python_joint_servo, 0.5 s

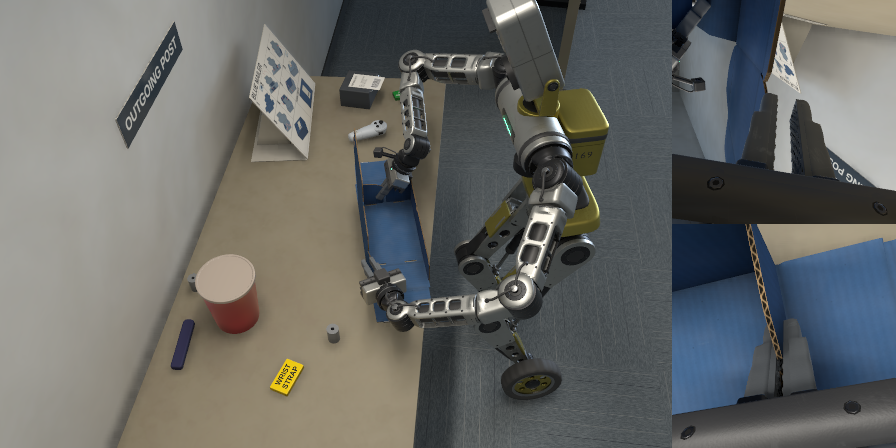R joints 78 37 -105 119 -143 76 -86, 443 -110 39, 53 0 -85, 0 -100 0, 2. L joints 51 57 -72 74 -12 56 -111, 511 207 105, 28 -95 -14, 96 28 3, 12. Torso joints 374. Base. Camera 572 1340 1501, 1 -68 -73, -99 8 -8
right.servo_j([1.364, 0.643, -1.829, 2.079, -2.492, 1.329, -1.494])
right.gripper.move(0.002)
left.servo_j([0.883, 1.000, -1.256, 1.300, -0.206, 0.978, -1.939])
left.gripper.move(0.012)
torso.move(0.374)
base.move(0.000, 0.000, 0.000)

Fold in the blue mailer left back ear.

right.servo_j([1.361, 0.642, -1.831, 2.079, -2.502, 1.331, -1.488])
right.gripper.move(0.000)
left.servo_j([1.113, 0.839, -1.426, 1.042, -0.549, 1.165, -1.790])
left.gripper.move(0.000)
